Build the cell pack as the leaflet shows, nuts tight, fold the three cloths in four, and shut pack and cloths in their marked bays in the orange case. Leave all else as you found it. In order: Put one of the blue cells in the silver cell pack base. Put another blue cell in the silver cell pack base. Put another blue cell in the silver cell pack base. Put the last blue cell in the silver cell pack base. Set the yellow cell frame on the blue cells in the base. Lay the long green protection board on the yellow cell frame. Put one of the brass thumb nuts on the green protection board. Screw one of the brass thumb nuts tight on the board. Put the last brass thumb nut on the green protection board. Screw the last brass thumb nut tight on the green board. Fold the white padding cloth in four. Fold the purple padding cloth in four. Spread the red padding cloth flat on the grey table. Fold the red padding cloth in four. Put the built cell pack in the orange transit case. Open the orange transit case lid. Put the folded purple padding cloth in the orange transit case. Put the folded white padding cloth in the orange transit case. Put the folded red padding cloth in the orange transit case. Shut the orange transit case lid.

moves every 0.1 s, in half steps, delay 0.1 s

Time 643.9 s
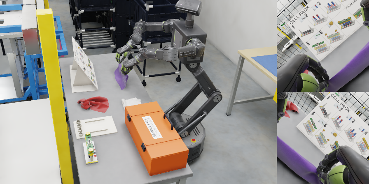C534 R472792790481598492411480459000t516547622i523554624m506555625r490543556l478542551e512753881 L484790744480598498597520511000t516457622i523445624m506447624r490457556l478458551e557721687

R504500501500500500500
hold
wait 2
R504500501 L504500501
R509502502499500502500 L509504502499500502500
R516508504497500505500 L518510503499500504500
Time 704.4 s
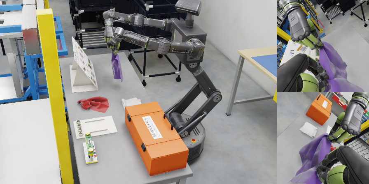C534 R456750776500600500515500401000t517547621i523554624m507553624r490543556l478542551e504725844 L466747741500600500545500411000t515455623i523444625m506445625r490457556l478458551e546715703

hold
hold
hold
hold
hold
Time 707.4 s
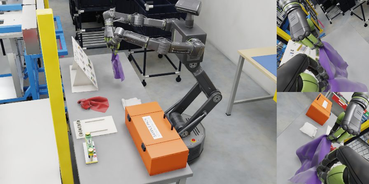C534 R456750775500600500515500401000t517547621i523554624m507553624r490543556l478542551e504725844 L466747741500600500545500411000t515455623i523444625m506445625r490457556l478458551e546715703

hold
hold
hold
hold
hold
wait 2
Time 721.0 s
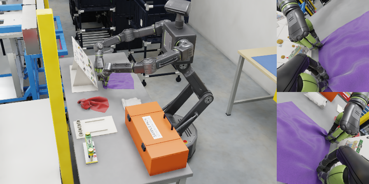C534 R436813772500600500515500401000t517548621i523555624m507554624r490543556l478542551e487758844 L446811738500600500545500411000t515455623i523444625m506445624r490457556l478458551e525747695

hold
R502502501 L502502499
R502506501 L502506499r499500500
R501506504t500507497i499493498m499494497r500499502l500499501 L504504499t501489495i499508498m500507497r499501502l500501501
R502500508t499495501i500501500m500501499r500499503l500499503 L507500496t500501500i500501500m500500499r500501504l501501503
R503498510t498487503i500505501m500506501r500498508l501497506 L508498493t500510502i501497501m500496501r500503507l501503506
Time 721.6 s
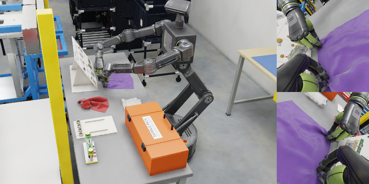C534 R436814773500600500515500401000t517547621i523555625m506554624r490543557l478541552e487759844 L446812738500600500545500411000t516456623i523444625m506445625r490458557l478459551e525748695

R501498510t498485503i500507501m500508501r500498507l501498507 L506498492t499513502i501494501m500493501r500502508l501502507
R501498510t499486502i500508500m500509501 L506498492t499514501i501492500m500491501
R501498510r500499503 L506498494t500508500i500495500m500495500r500500502
R503498510t500493500i500506500m500506500 L506498494t500507500i500494500m500494500r500500501l500500501
R502498508t500495500i500505500m500505500 L506496494i500495500
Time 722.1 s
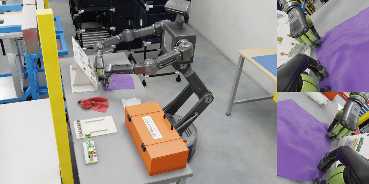C534 R436814775500600500515500401019t515530624i523563625m506564625r490540565l479539559e487759846 L448812736500600500545500411019t515471624i524436625m506436625r490460565l479461559e527748693

R502498508t500493500i500507500m500507500 L506496494t500506500i500493500m500493500
R503496510 L506498494
R501496510t500493500i500507500m500507500 L506498494t500507500i500493500m500493500
R501498510 L506498494
Li500497500
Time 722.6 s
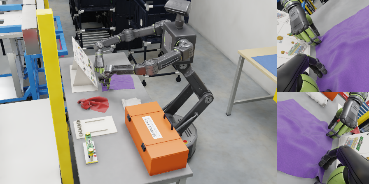C534 R435814777500600500515500401037t515521624i523573625m506573625r490540566l479539559e487759847 L449812734500600500545500411037t515479624i524427625m506427625r490460566l478461559e528748692

hold
hold
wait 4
R503488503500504500500 L504488499500498500500
R504478505500506500500t500499500i500501500m500501500 L506480498500496500500t500501500i500499500m500499500
R507464508500512500500e497482526 L507466496500490500500e507474488
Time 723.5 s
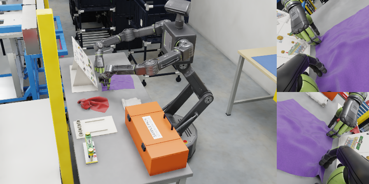C534 R435813778500600500514500401041t515519624i523575625m506575625r490540566l479539559e487759849 L449812733500600500546500411041t515481624i524425625m506425625r490460566l478461559e528748691

R510454512500518500500t500498500i500502500m500501500 L511456495500486500500t500502500m500499500e513466479
R514452512498522501500 L513452496501480502500i500499500e518462476
R519460513500526500500m500501500 L518456499500476500500m500499500
R518466511500530500500 L518462499500474500500
R522482512500530500500t501499500 L523480501500472500500i500499500m500499500
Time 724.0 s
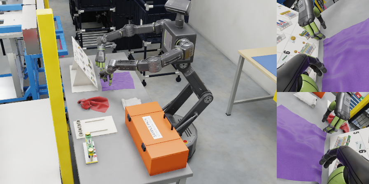C534 R438802780500600500496500400044t514517624i523577625m506577625r490540566l479539559e487753860 L452801732500600500559500419044t515483624i524424625m507424625r490460566l478461559e533738685

R524480510498530501500 L522478504501472502500
R523480508498530499500i500501500m500501500 L523478506500474500500t500501500i500499500m500499500
R523482508499530498500t500499500 L524480503500474500500
R524484510500530500500 L524482503502472499500t500502500i500499500e513458496
R524482510500530500500 L522482504502472499500e509452503
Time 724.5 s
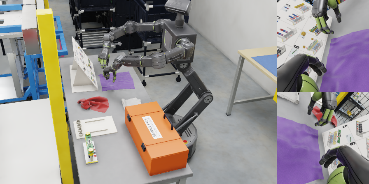C534 R443798783500600500467500405046t515516624i523577625m506578625r490540566l479539559e490750871 L458796732499600500578500438046t514483624i524423625m507422625r490460566l478461559e539728679

R522482510500530500500t500499500i500501500m500501500e503484518 L523480506499472498500i500499500m500499500e509458503
R521480508500530500500 L523478506499472498500e509460503
R521482508499530498500t500499500 L524482503499472498500i500499500e510474499
R521482508499530498500 L524482503500472500500
R523480508500530500500t500499500i500501500m500501500 L524482503500470500500t501501500i500499500m500499500
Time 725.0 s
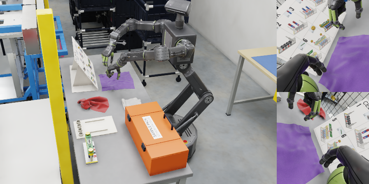C534 R449794786500600500442500419048t515515624i523578625m506579625r490540566l479539559e491747877 L463791733500600500592500461048t514485624i524422625m507421626r490460566l478461559e542717679

R524482510500530500500 L524482503499470498500
R522482510500530500500t500499500i500501500 L524482503502472499500i500499500
R521482508500530500500 L522480504500472500500t500501500
R523484508500530500500t500499500i500501500m500501500 L522482504499472498500m500499500
R521486506500526500500 L520484504499476498500e500484506
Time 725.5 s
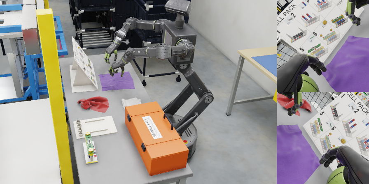C534 R455789788499600499421499439050t515514624i523579625m506580625r490540566l479539559e492745879 L469787733499600500599501488050t515486624i524420625m507420626r490460566l478461559e545713679

R516486506502522499500 L518486503500480500500e500484506
R512488505501516498500 L513492500500488500500
R509492503500510500500 L506494500500492500500
R505498503500504500500
R502498501
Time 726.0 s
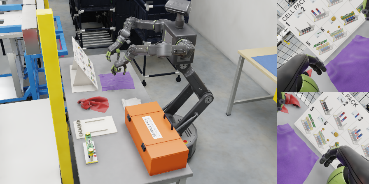C534 R458786789500600500411499455051t515514624i523580625m506580625r490540566l479539559e491744877 L473784733499600500600501504051t515486624i524420625m507420626r490460566l478461559e545710680

L502498501
R502498499
R502500499
R501504498 L501504502
R503512495 L499512502
R501526489500502500500 L494526502500498500500
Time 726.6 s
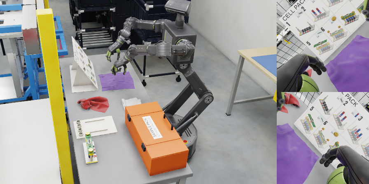C534 R458787789500600500411500455051t515514624i523580625m506580625r490540566l479539559e491744877 L473784734500600500600500505051t515486624i524420625m507420626r490460566l478461559e545710680

R499536484m500499500e494516481 L490538503m500501500
R498546480501504502500e493518477 L487550504500496500500
R498554480e495528476 L487556504
R499558482498502501500e499532482 L489558505501498502500
R500560487498502501500t500501500e501532483 L492558502
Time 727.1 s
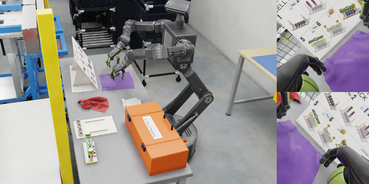C534 R458798784499600500410500457051t515514624i523580625m506580625r490540566l479539559e490749872 L469796734500600500600500507051t515486624i524420625m507420626r490460566l478461559e539717682

R502552493i500499500e503528489 L499554502498498501500
R501544498e503522497 L502544501
R502530499 L502530501
R502518501 L502518501
R502506501
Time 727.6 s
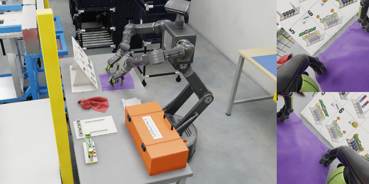C534 R457812782499600500409499458050t515514624i523579625m506580625r490540566l479539559e490756870 L468810735500600499600500508051t515486624i524420625m507421626r490460566l478461559e535725684

hold
hold
L502500499
R502504499 L502506499
R502510499 L502510499
R502510499 L502508501
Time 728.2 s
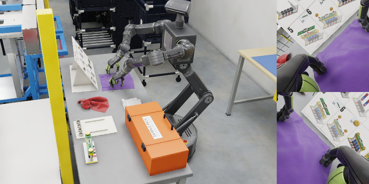C534 R457813782499600500409499458050t515514624i523579625m506580625r490540566l479539559e490757870 L468811735499600499600501508051t515486624i524420625m507421626r490460566l478461559e535727684

R502506501 L501506502
R502504501 L501504502
R502506501 L502504501
L502506499
L502506499
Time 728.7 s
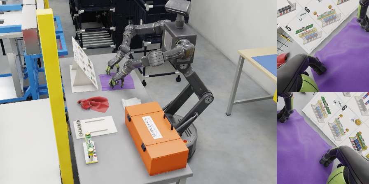C534 R457815782499600500409499458050t515514624i523579625m506580625r490540566l479539559e491758869 L468813735499600499600501508050t515486624i524420625m507421625r490460566l478461559e534728684

R501506502 Lt500499500
Rt501500501 L502506499i500501500
Lm499500500
Lm499499500
Lt500498500
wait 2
R502506501502500499500t501498500i500502500m500502500 Lt500501500i500497500m500497500
R501506502503500497500 L504508499501500498500m500496500
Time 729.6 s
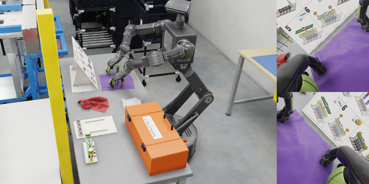C534 R457815782500600500409500458050t515514625i523579625m506579625r490540566l479539559e490758869 L468813735499600500600501508050t515486624i524421625m506421625r490460566l478461559e534729684

R501506502501500496500t502499500i500500501m500499500 L504506499501500496500t500499501i500499501m501498501
Rm500500501 Li500499500
R503508503t500505499i500498500m500499500 Lt501495500i500502500m500501500
R503508503502502499500t500513498i500494499m500495499r500501498l500501498 Lt501487498i500506499m500506499r500499498l501500498
Rt500521496i500490498m500491498r500500497l501500497 Lt502479496i499510499m500510498r500500497
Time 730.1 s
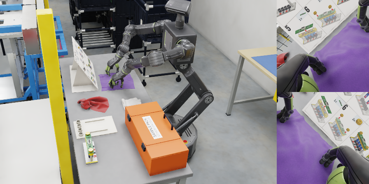C534 R457815782501600500409501458048t516516624i523579625m506579625r490540566l479539559e490758869 L468813735500600500600500508049t515485625i524421625m506420625r490460566l478461559e534728684

Rt501519496i499489499m500490498r500500497l501501497 Lt501480496i499511499m500510499r500500497l501499497
R505508503i499491500m500492499r500500497l501501498 L504508501t501488497i499509499m500507499r500500497
Rt500502500m500496500r500500497l501501498 Lt499515503i501495501m500496502r500500502l500500502
Rt499497502i500498500m500499501l500500498 L506506500i501491502r500500502l500500502
R500498500500500500500i501499500m500500501r500500497l500500498 L500498500500500500500i501489502
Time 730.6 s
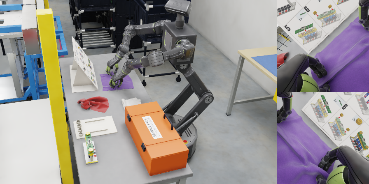C534 R457815782501600500409501459017t516535621i522567624m506567623r490540561l479540555e490758869 L467814735500600500600500508027t516472623i523430624m506429624r490460564l479461558e534729684

R500498500i501499500m500499500l500500498 L500500500t499508500i501491501m500495501r500500502l500500501
Rt500500501i500499500m500498500r500501497l500501498
Rt500502500i500498500m500498500l500501498 Lt500502500
Rm500498500r500501498 Ll500500501
Rt499500500r500501499l500501499 Lt500499500i500499500
